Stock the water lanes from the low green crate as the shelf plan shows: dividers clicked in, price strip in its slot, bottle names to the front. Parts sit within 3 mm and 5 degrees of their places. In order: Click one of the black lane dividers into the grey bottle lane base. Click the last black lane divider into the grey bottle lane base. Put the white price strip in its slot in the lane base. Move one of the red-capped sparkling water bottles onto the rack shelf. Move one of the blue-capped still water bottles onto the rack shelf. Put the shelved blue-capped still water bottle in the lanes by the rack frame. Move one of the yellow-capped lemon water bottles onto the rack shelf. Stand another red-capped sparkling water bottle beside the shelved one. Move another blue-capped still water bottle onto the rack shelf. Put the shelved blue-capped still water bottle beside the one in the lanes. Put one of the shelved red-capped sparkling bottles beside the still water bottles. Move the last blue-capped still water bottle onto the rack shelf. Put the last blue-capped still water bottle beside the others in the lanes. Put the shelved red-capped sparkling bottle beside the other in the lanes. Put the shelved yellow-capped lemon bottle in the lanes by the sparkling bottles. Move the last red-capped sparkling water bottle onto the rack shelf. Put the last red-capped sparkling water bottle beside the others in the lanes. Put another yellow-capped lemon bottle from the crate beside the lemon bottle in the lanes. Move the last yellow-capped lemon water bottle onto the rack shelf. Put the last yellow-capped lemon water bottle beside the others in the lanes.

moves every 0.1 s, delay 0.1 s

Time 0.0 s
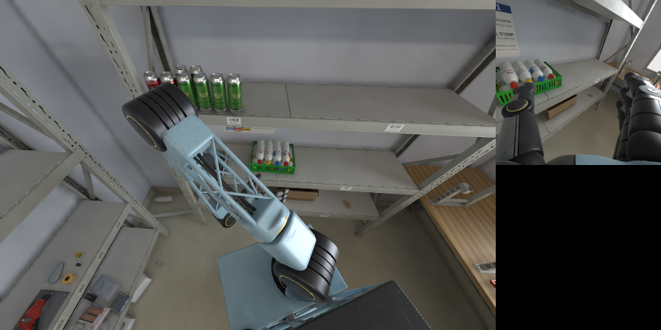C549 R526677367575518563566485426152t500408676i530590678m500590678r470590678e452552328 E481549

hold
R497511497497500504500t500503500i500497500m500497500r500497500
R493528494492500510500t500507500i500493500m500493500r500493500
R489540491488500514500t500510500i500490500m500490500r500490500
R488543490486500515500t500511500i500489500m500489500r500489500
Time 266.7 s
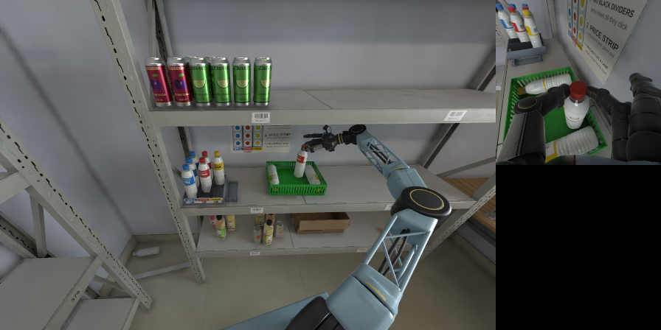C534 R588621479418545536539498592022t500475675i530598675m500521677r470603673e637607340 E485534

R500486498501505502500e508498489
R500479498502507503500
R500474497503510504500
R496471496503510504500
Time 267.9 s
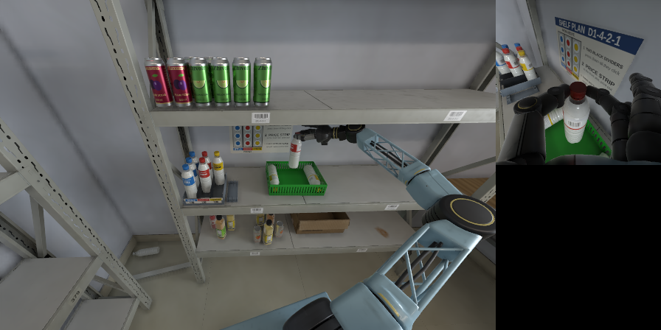C534 R570598473421528555557499582022t500475675i530598675m500521677r470603673e646599323 E485534

R448498483502490503500e497512512
R447499483501489503500e495515517
R447500484501488503500
R447501484501489502500
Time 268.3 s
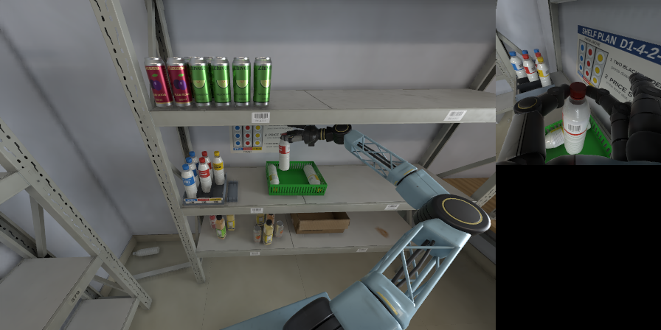C534 R552597467415525546547499588022t500475675i530598675m500521677r470603673e645602327 E485534

R447503483501489502500
R449505483501489503500
R452509485500489503500e490519521
R457514487500491502500e490521521
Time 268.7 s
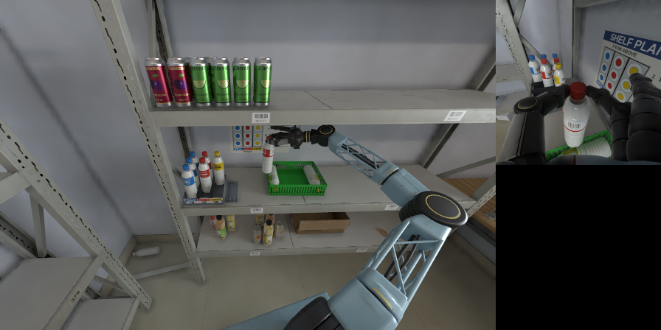C534 R528599459407521530531499595022t500475675i530598675m500521677r470603674e641606334 E485534

R461516487500492502500e491520518
R466520489501493502500
R472522491500494502500
R479524493500496501500
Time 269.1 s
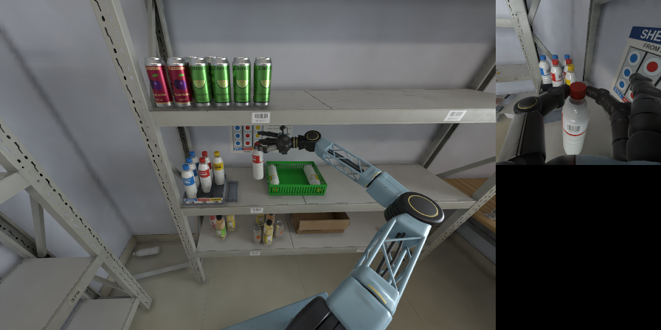C534 R514605455404519521521499598022t500475675i530598675m500521677r470603674e637614342 E485534

R485524495500497500500
R491523497500498500500
R495521498
R498517498500499500500
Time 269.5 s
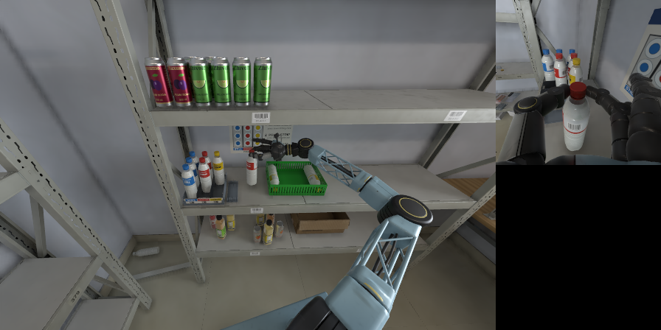C534 R506617453403517516516499599022t500475675i530598675m500521677r470603674e636621345 E485534

R499514498t500531485i500501499m500457477
R500510499
R500507500
R500503500i500498500
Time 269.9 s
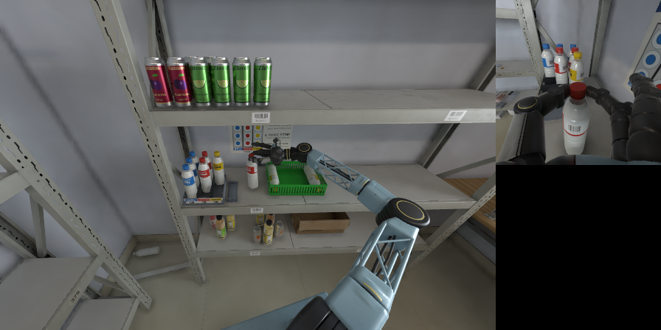C534 R506622452403517516516499599022t500475675i530599675m500521677r470603674e636625345 E485534

R499505500500500500500t500524490i500498501m500466484r500504498
Rt500508497i500499500m500488496r500502499
Rt500499500i500502500m500499500r500501500
Rm500500501r500498501
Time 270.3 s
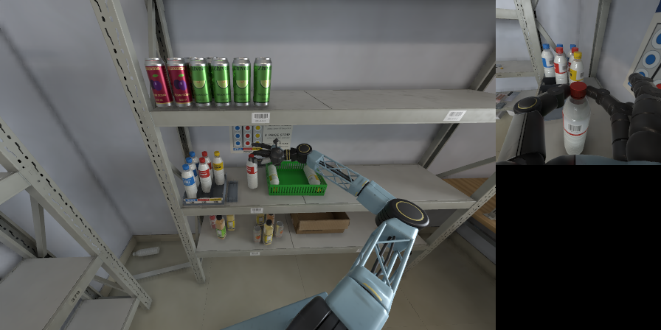C534 R506623453403517516516499599024t500475675i530597675m500522678r470605672e636626346 E485534

Rt500499500m500500499
Rm500500499r500498501
Rt500497500i500503498m500503499r500501499
Rt500492500i500510494m500508500r500510494
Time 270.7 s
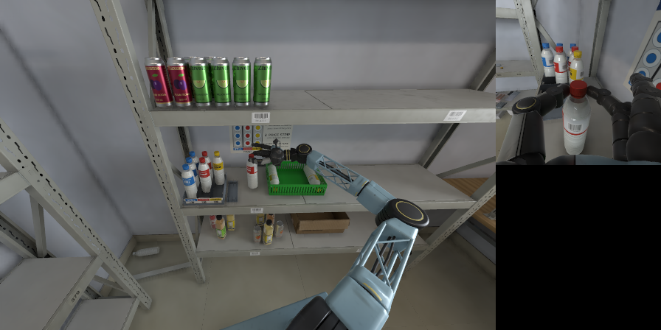C534 R506624453403517516516499599028t500473675i530599675m500524678r470602674e636626346 E485534

Rt500490500i500517489m500510500r500515490
Rt500493500i500518487m500506500r500517488
Rt500498500i500515489r500513490
Ri500510492r500507494
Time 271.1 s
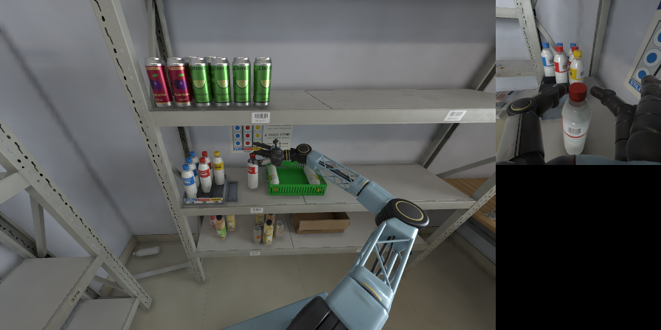C534 R506624453403517516516499599044t500465675i530616664m500532678r470617664e636626346 E485534

Ri500506495r500505495
hold
Ri500501499r500505496
Ri500503498r500503497
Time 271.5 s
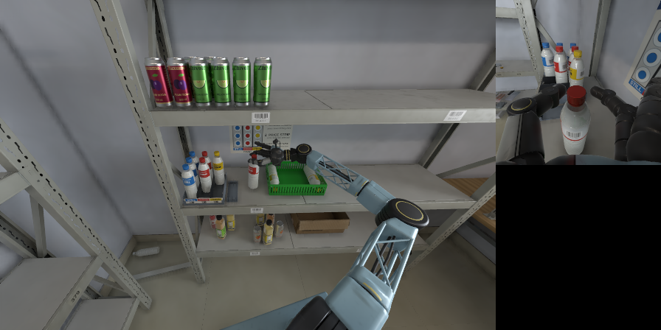C534 R506624453403517516516499599044t500465675i530622659m500532678r470619662e636626346 E485534

Rt500500501
Ri500502498r500505496
Rr500503497
Rr500503497
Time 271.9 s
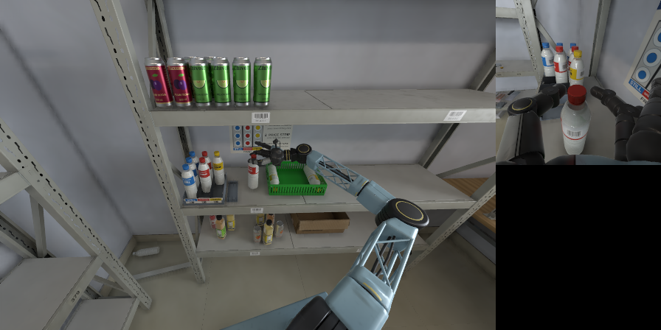C534 R506624453403517516516499599044t500465676i530625657m500532678r470620661e636626346 E485534

R504499498500505502500r500505496e507507492
R510498495501512505500r500503497
R512498493502517507500r500503497
R506500494502518507500r500505496
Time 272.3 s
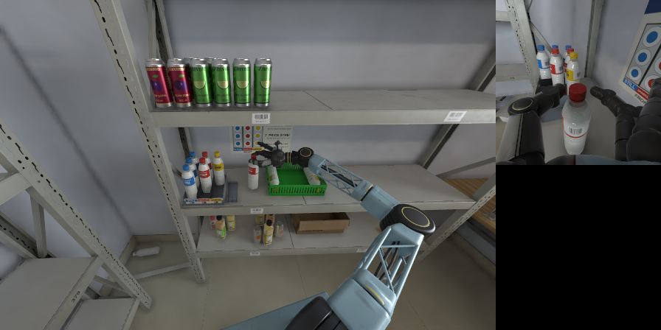C534 R508624452404513526526499597044t500465676i530625657m500532678r470619662e639629342 E485534

R500502496502518507500r500505496
R498501497503519506500r500505496
R499501497503520505500r500505496
R498500497502520504500
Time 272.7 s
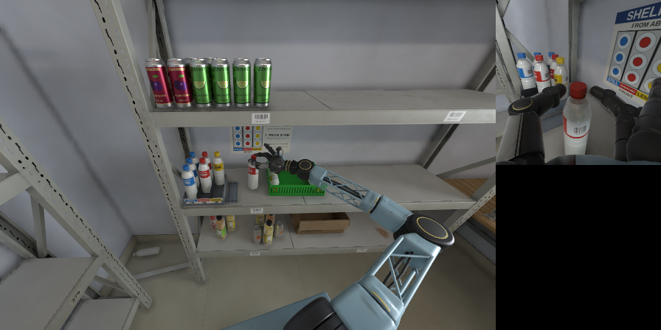C534 R509624451414503550550499586044t500465676i530625657m500532678r470622659e646631332 E485534

R498501497501519503500
R498500497501520501500r500502498
R498500497500520500500e491448502
R497500497499520498500
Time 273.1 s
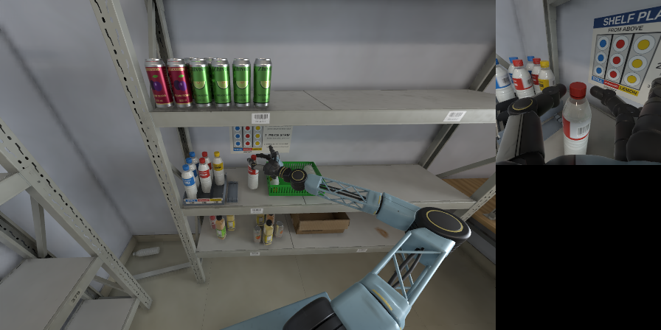C534 R509624450431499572572500569044t500465676i530625657m500532678r470623659e647619328 E485534

R498500499498520497500r500503497e477439511
R497498499497520497500
R496499499495520497500
R496499499493519496500
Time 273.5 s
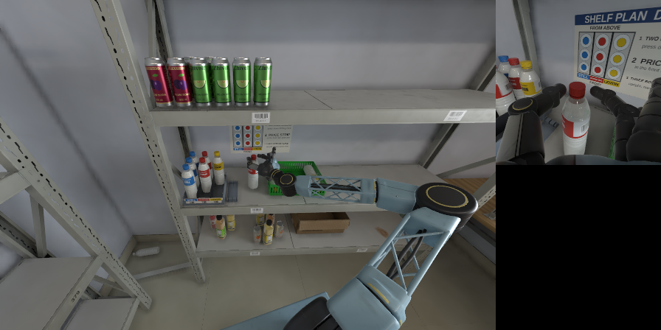C534 R509623450450502586586500550044t500465676i530625657m500532678r470622659e640595332 E485534

R496498499492519496500
R497498499492519496500t500501500m500501501r500502498
R496498500491519496500m500500501
R495498500490519497500t500505499i500498502m500494499r500501499
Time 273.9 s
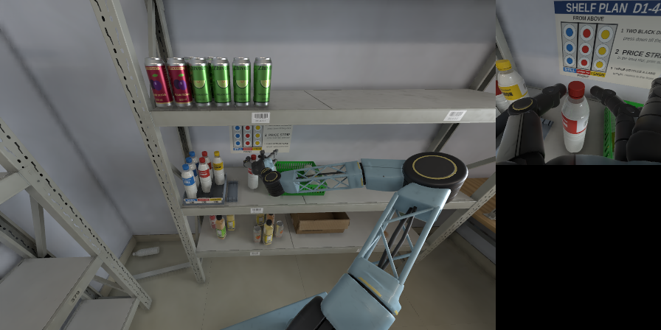C534 R508623450477514596597500524044t500466676i530625657m500533678r470622659e624573338 E485534

R496498500492514498500t500501500i500499500m500498500r500503497
R497498500496507499500i500500499r500505496
R500499501i500501499
Rr500504497
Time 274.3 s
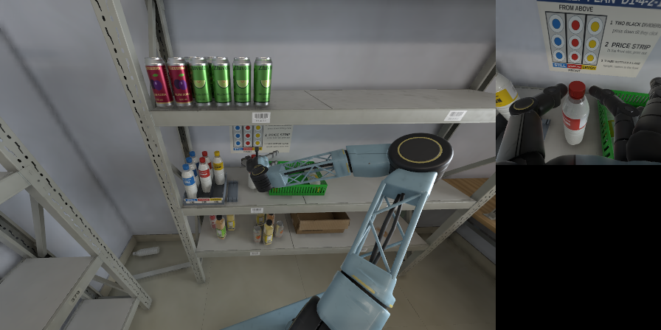C534 R507623450492522597600499508039t500468676i530623657m500530678r470623659e610560341 E485534

Rr500501499
hold
hold
R498500500
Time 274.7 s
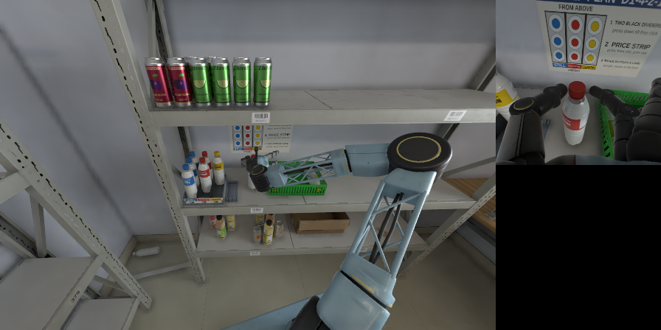C534 R507623450492522597600499508040t500467676i530625657m500531678r470624658e610560341 E485534

R497500501t500503500m500498500
Rt500506500m500494500
Rt500509500m500491500
Rt500511500m500489500
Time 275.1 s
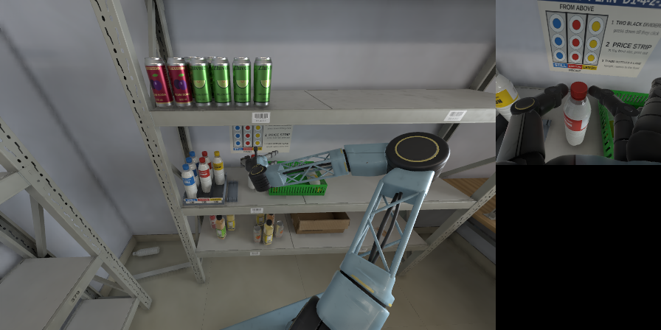C534 R506623450492522597600499508034t500470676i530625657m500528678r470623659e609560342 E485534

Rt500504499i500499501m500495499
Rt500513495i500495504m500480492r500499501
Rt500523489i500493506m500464481r500496504
Rt500530485i500493506m500456475r500492507
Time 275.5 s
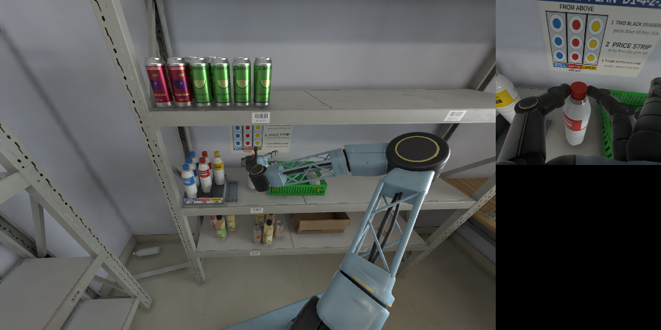C534 R506623450492522597600499508024t500475676i530622659m500523678r470622659e609560342 E485534

Rt500529486i500492506m500457476r500491507
R500497499t500529486i500492506m500456476r500492506
R500493499t500529487i500492506r500492506e500497497
R500488500i500492505r500492505e500495495
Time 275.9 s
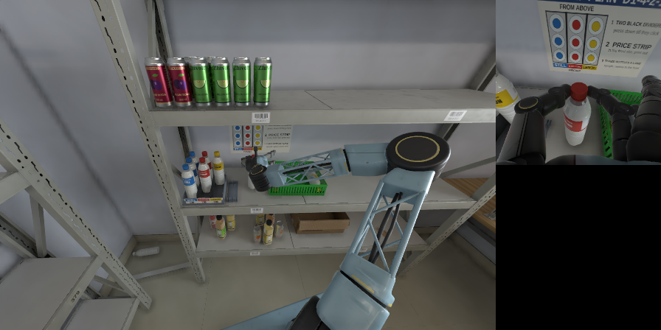C534 R506623450492523597600499508022t500477675i530614665m500522677r470614666e609560342 E485534

R500484500t500528487i500492505e499492493
R499480498500499500500i500492505r500498501e501489488
R498476496500497500500i500492505r500496502
R498475495500495500500i500493504r500495503
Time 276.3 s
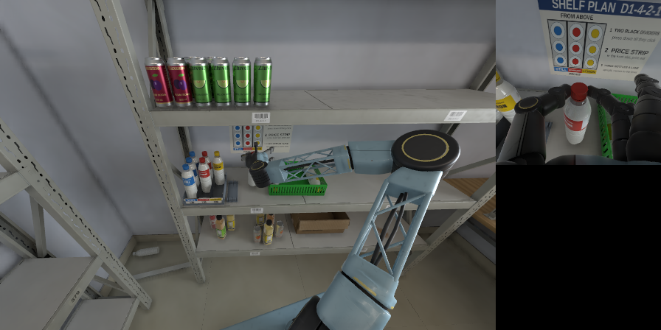C534 R506617449491523597600499509022t500477675i530604672m500522677r470606671e609557339 E485534

R498475495500494500500i500496502
R496479492500491500500r500496502
R495483489500487500500
R494487486500485500500i500498500
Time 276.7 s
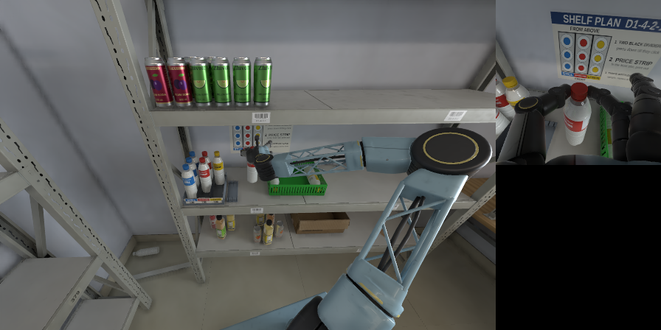C534 R504608447481523595598499519022t500477675i530599675m500522677r470600674e612552330 E485534

R493490484499483500500r500498501
R490494481499481500500
R489497479499480500500i500498501r500497501
R486499476499480500500
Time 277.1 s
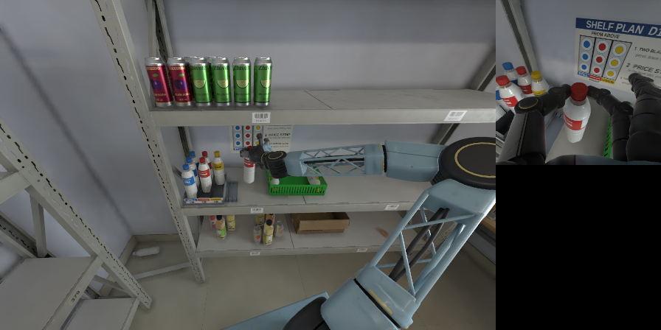C534 R500605440459525588591499542022t500477675i530597675m500522677r470599675e621554321 E485534

R484500473499480500500
R482499469500480500500r500498501
R480499467500481500500
R476499465499482500500
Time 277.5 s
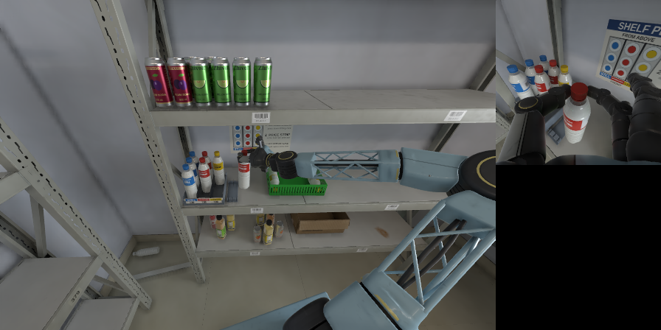C534 R493605428438526574576498565022t500477675i530595676m500522677r470596676e628558314 E485534

R471499463499483500500
R468500462499486500500
R465501464499488500500
R460501467500490500500
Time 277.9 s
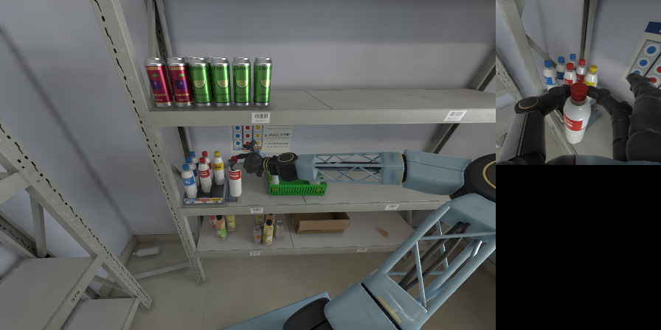C534 R481605413424527559561499579022t500477675i530595676m500522677r470595676e630559313 E485534

R456502471500492500500
R454503478500495500500
R453504484499496500500
R455505490
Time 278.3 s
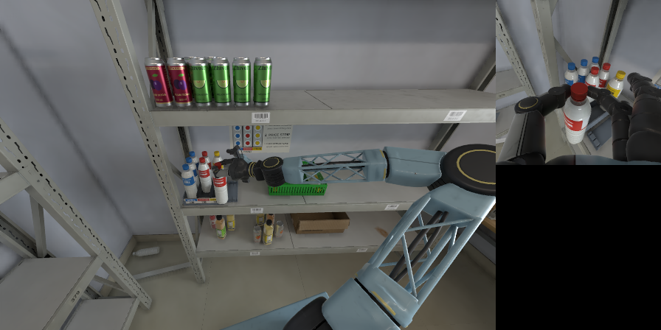C534 R463606402419527552553499585022t500477675i530595676m500522677r470595676e624559322 E485534

R458505497500498500500e472503538
R462504505e472505536
R467504512e472504532
R475503519e476503525
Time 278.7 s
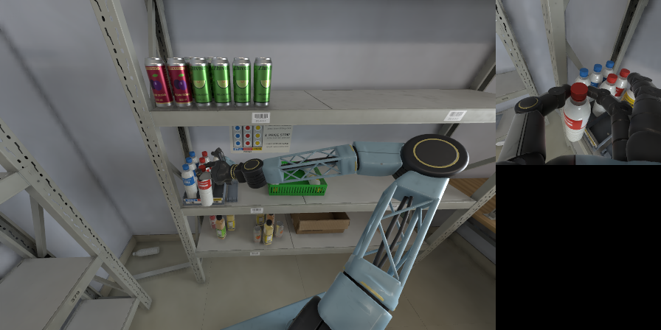C534 R446609402417527549551499586022t500477675i530595676m500522677r470595676e612559338 E485534

R483502523e481504520
R489502526e486504516
R492501526e488503512
R496500526e491503509
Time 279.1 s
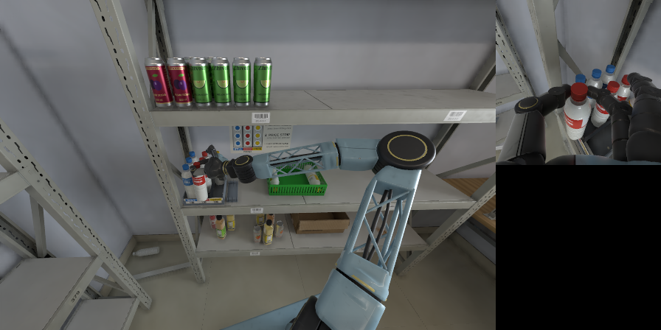C534 R438610412417527549551499586022t500477675i530595676m500522677r470595677e604561347 E485534

R499499525500500500500e494503507
R501499521
R500499514
R500499509
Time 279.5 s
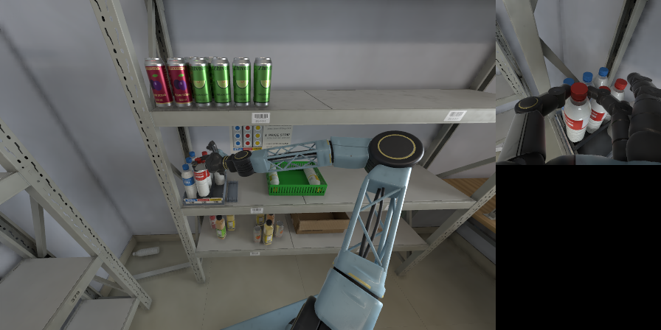C534 R438610421417527549551499586022t500477675i530595676m500522677r470595677e601563351 E485534

R501499507
hold
hold
R500498499
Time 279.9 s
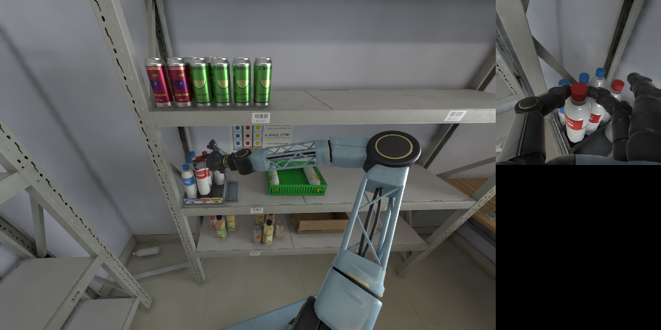C534 R438611424417527549551499586022t500477675i530595676m500522677r470595677e600563352 E485534

hold
R500500500
R500506499500501500500
R500513499500502500500
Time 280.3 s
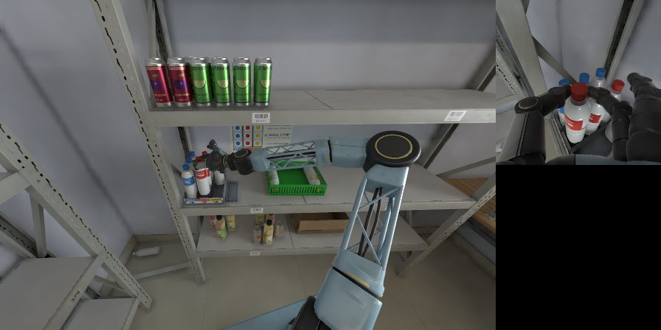C534 R438611424417527549551499586022t500477675i530595676m500522677r470595677e600563352 E485534

R500517500
R500517500500501500500
R501515500500501500500
R501512499500502500500
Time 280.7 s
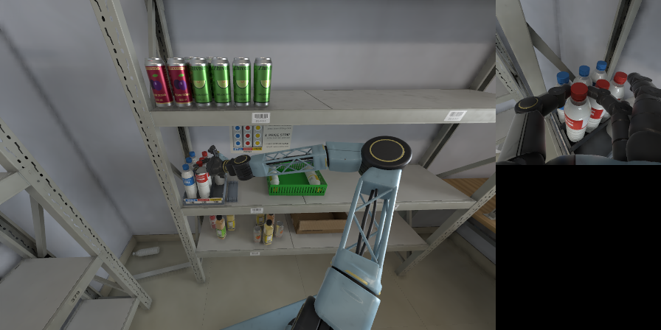C534 R438618424418527551553499585022t500477675i530595676m500522677r470595677e601569356 E485534

R501510499
R500508499
hold
hold
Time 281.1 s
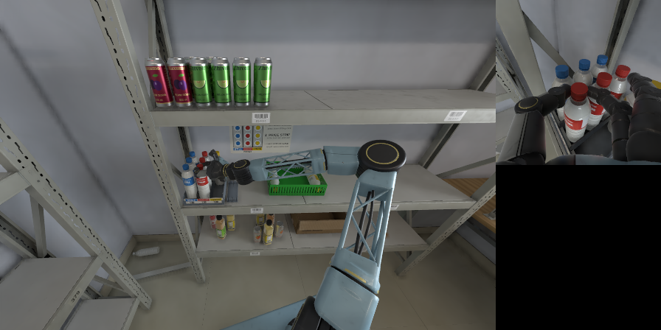C534 R438622424419527552554499584022t500477675i530595676m500522677r470595677e602574358 E485534

hold
R500497500
R500494500
R500494501
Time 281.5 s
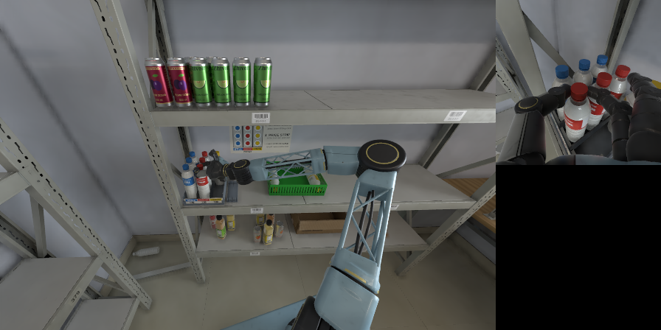C534 R438622424419527552554499584022t500477675i530595676m500522677r470595677e601573358 E485534

R501495500500501500500
R501497500
hold
R500499500
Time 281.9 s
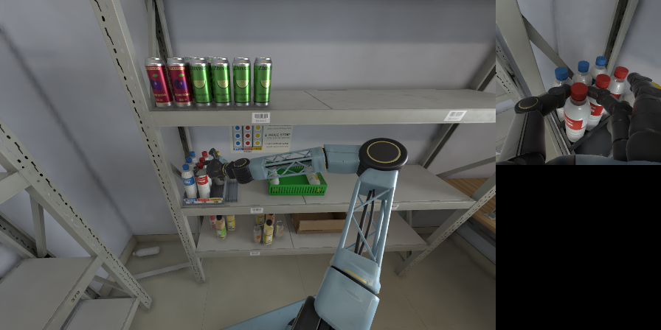C534 R438620425420527553555499584022t500477675i530595676m500522677r470595677e601571357 E485534

R501500501500501500500
R501503500
R500505499
hold
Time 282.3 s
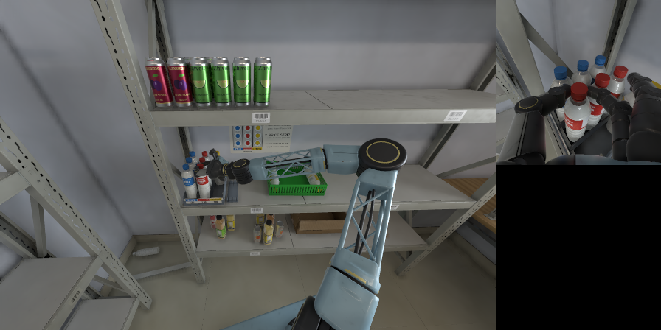C534 R438621425420528554556499583022t500477675i530595676m500522677r470595677e601572358 E485534

R500501500
hold
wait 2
R499501499t500521491m500465483
Rt500507498m500487496
